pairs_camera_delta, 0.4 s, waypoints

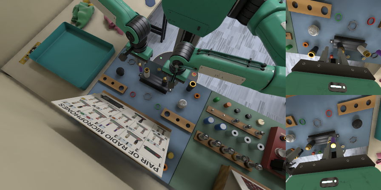R -13 -159 647, 3 34 94, -84 -50 20, 17. L 147 -69 647, 4 34 94, -85 -49 21, 33. Base. Camera 745, -4 -33 -94

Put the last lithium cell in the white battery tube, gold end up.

R: position x=+28 y=-4 z=-2 rotation rx=+0.1 ry=+0.1 rz=-0.1 grip=-17 | L: position x=+44 y=+67 z=-23 rotation rx=-0.1 ry=+0.1 rz=+0.0 grip=+19 | base forward=+0 left=+0 turn_left=+0.0
